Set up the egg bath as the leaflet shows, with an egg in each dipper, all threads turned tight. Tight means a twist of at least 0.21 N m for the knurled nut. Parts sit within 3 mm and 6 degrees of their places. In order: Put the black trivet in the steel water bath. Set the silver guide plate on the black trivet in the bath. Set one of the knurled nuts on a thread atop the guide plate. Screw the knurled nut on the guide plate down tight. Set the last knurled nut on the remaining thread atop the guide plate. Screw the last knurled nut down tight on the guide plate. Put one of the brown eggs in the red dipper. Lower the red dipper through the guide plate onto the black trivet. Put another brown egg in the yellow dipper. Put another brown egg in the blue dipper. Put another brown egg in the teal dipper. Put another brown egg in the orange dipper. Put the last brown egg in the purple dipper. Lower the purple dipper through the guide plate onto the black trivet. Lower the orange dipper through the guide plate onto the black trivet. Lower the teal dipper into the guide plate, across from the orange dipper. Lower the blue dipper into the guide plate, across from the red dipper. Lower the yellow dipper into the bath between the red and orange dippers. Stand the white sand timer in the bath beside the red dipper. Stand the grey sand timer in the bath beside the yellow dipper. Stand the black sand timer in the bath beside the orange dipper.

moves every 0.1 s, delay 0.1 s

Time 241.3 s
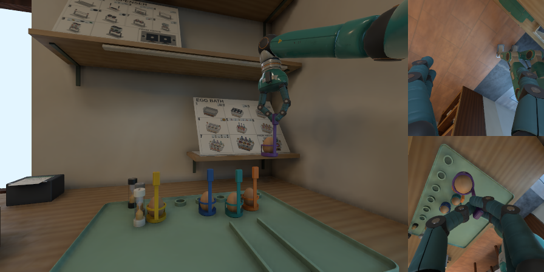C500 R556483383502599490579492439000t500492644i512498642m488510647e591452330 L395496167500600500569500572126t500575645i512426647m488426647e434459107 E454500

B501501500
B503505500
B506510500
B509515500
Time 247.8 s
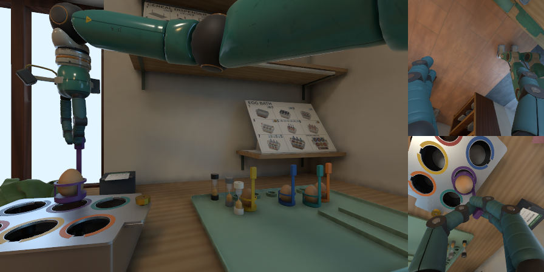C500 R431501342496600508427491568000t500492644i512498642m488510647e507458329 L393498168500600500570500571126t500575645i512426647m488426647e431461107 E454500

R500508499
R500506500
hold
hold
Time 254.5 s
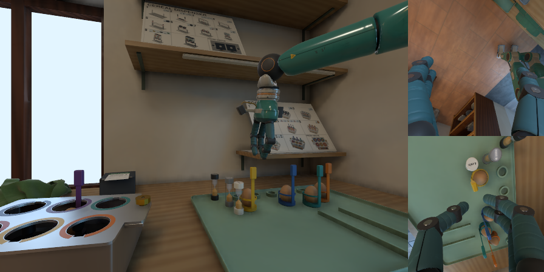C500 R546511374492599514498486599022t500480645i512519647m488519647e603449316 L393498168500600500570500571126t500575645i512426647m488426647e431461107 E454500

R565499518501512501500
R566501518501512501500
R565500518501512501500
R565500518501512501500e507501491
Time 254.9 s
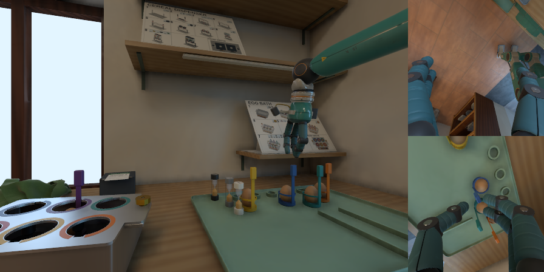C500 R574511382492598516516485598022t500480645i512519647m488519647e610447306 L393498168500600500570500571126t500575645i512426647m488426647e431461107 E454500

R564499518501512501500e505503495
R559499517502511500500e502503500
R550501514501509500500
R533508509501506500500
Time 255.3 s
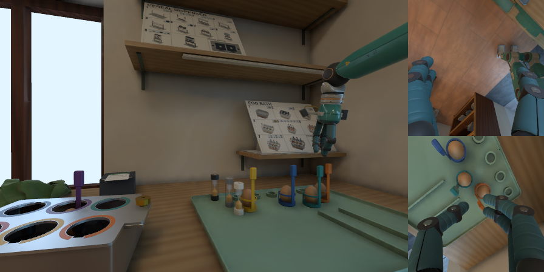C500 R600511389494598519532484593022t500480645i512519647m488519647e612448304 L393498168500600500570500571126t500575645i512426647m488426647e431461107 E454500

R517512505
R507509502
R502503500500501500500
hold
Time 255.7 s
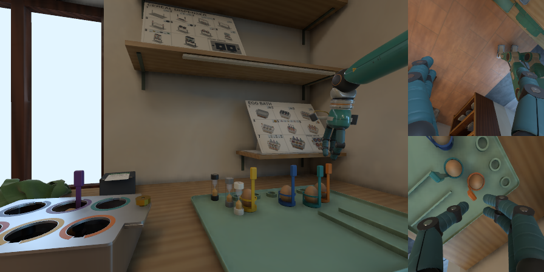C500 R607515391494598520536484592022t500480645i512519647m488519647e612449306 L393498168500600500570500571126t500575645i512426647m488426647e431461107 E454500

hold
R499506500
R498513500
R498517499
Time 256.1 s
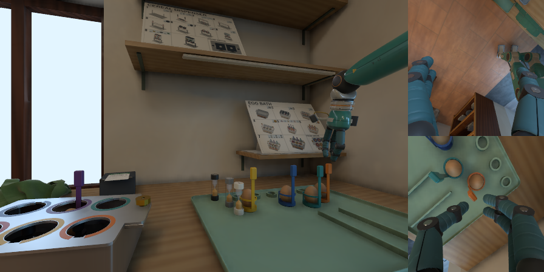C500 R607516391494598520537484592022t500480645i512519647m488519647e612449306 L393498168500600500570500571126t500575645i512426647m488426647e431461107 E454500

R499518499t500504500i500496500m500495500
R499517499t500505500i500495500
R499514499i500495500m500495500
R500508500t500505500i500495500m500494500
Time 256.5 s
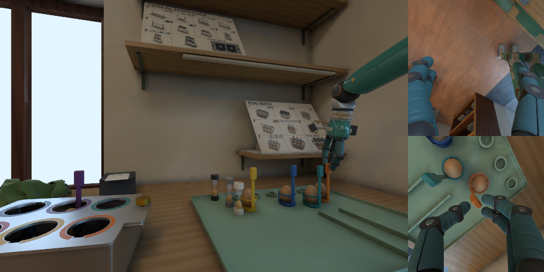C500 R606524391494598520537484592015t500483645i512516647m488515647e611449307 L393498168500600500570500571126t500575645i512426647m488426647e431461107 E454500

Rt500505500i500495500m500494500
Ri500495500m500494500
Rt500505500i500495500m500494500
Rt500505500i500499500m500494500
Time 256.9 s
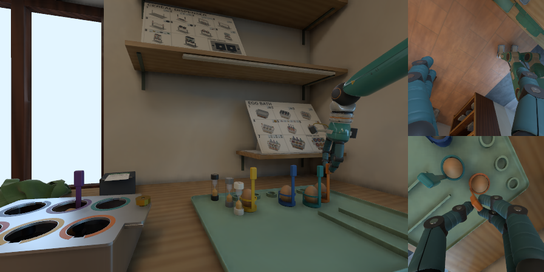C500 R606525391494598520537484592005t500488645i512511647m488509647e611450307 L393498168500600500570500571126t500575645i512426647m488426647e431461107 E454500

Rt500507497i500493497m500494497
Rt500515492i500486493m500489494
Rt500521487i500480490m500486491
Ri500480490m500490494
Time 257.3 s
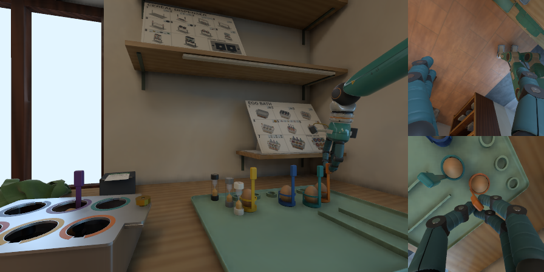C500 R607525391494598520537484592000t500492644i512511647m488501644e611450307 L393498168500600500570500571126t500575645i512426647m488426647e431461107 E454500

Rt500519490i500479490m500490495
R500498500t500518490
R500491500
R500480500
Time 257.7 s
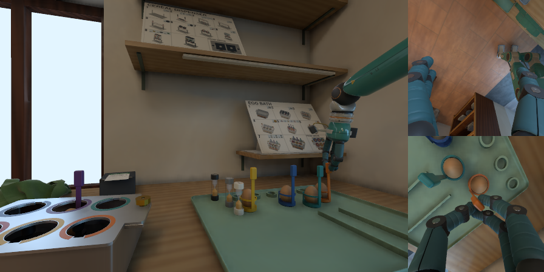C500 R606524391494598520537484592000t500493644i512511647m488499643e611450307 L393498168500600500570500571126t500575645i512426647m488426647e431461107 E454500

R500465500
R499451500e502497494
R498441499500501500500e501497496
R493437497
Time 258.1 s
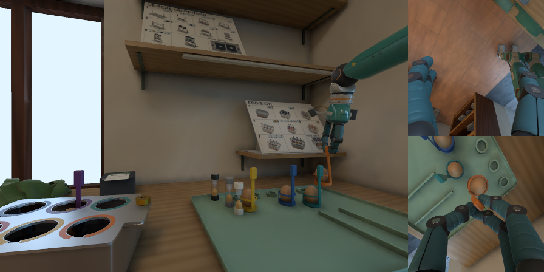C500 R606507391494598520537484592000t500493644i512511647m488499643e612448305 L393498168500600500570500571126t500575645i512426647m488426647e431461107 E454500

R480441490
R466452482500501500500
R453470474500502500500
R445488470
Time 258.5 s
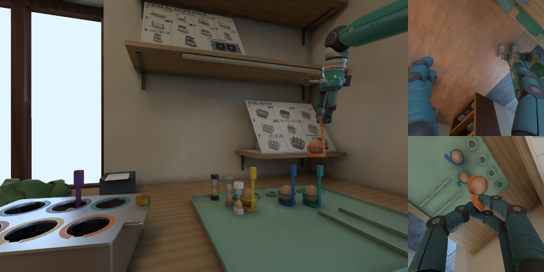C500 R596484385495598521538483591000t500493644i512511647m488499643e612445302 L393498168500600500570500571126t500575645i512426647m488426647e431461107 E454500

R441500468500501500500e505498490
R441505467500502501500
R440507467
R440507467499502501500
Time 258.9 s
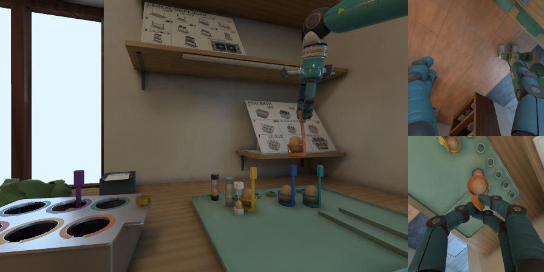C500 R571484371496598521540482590000t500493644i512511647m488499643e613443298 L393498168500600500570500571126t500575645i512426647m488426647e431461107 E454500

R440507467499502501500
R440507467t500517491i500478489
R440507467500501502500e485508527
R441506467500502502500e479513535
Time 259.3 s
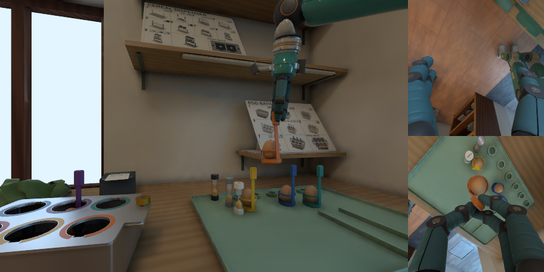C500 R545487357496598521542483589000t500493644i512511647m488499643e610442303 L393498168500600500570500571126t500575645i512426647m488426647e431461107 E454500

R441506467500502501500
R440506466499502501500
R440506467499502501500
R441506467500502501500e439525548
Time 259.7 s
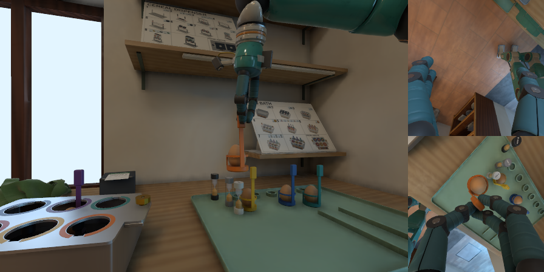C500 R520489343496598521545483588000t500493644i512511647m488498643e597449321 L393497168500600500570500571126t500575645i512426647m488426647e431461107 E454500

R440507467500502501500e429522541
R440506466500502500500e427510530
R441506466499502500500e430494516
R441505466500502501500e434483505
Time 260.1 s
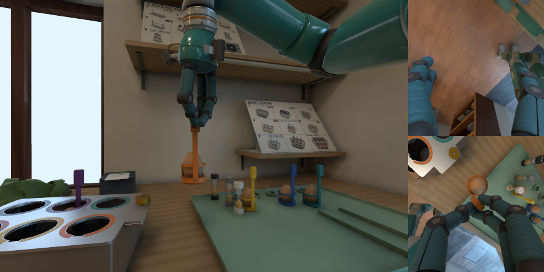C500 R494492328496598521547483586000t500493644i512511647m488498643e568457338 L393497168500600500570500571126t500575645i512426647m488426647e431461107 E454500

R441507466500502501500e433483498
R442506467e435489494
R447506470500501501500e441491489
R454506474500501501500e451490486
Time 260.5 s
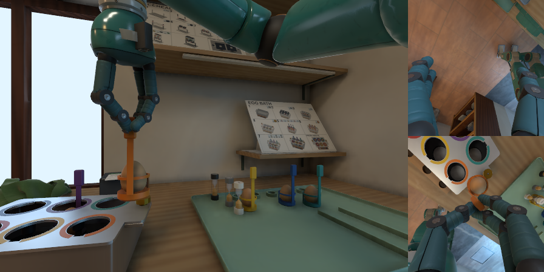C500 R470495314497598521550483585000t500493644i512511647m488498643e539451339 L393498168500600500570500571126t500575645i512426647m488426647e431461107 E454500

R469511482500501501500e468496490
R485515491
R495509498
hold
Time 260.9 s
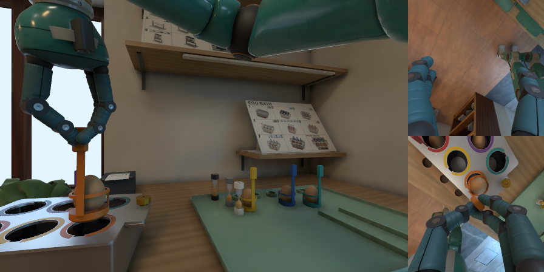C500 R458500308497598521551484584000t500493644i512511647m488498643e524450335 L393498168500600500570500571126t500575645i512426647m488426647e431461107 E454500

hold
Ri500477488
R500500500
R500503499503500500500
